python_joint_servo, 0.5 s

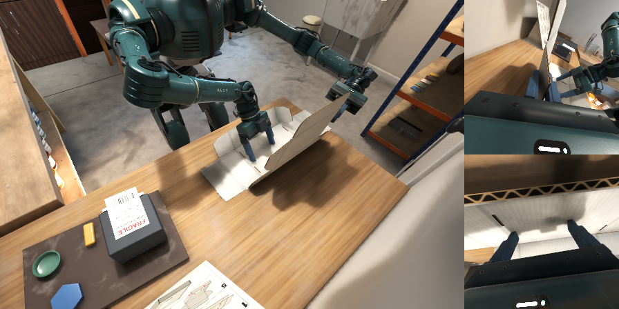R joints 97 22 -117 111 51 -66 99, 488 -48 18, 55 4 -83, -8 100 0, 99. L joints 63 36 -56 63 -42 65 -71, 600 113 158, 12 -97 -20, -98 -15 13, 13. Torso joints 373. Base. Camera 763 -486 610, -43 45 -78, 67 74 5
right.servo_j([1.700, 0.382, -2.036, 1.933, 0.893, -1.150, 1.721])
right.gripper.move(0.099)
left.servo_j([1.098, 0.632, -0.969, 1.107, -0.735, 1.138, -1.239])
left.gripper.move(0.013)
torso.move(0.373)
base.move(0.000, 0.000, 0.000)

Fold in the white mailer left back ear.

right.servo_j([1.689, 0.368, -2.049, 1.918, 0.907, -1.144, 1.699])
right.gripper.move(0.100)
left.servo_j([1.162, 0.594, -0.988, 1.036, -0.806, 1.396, -1.510])
left.gripper.move(0.012)
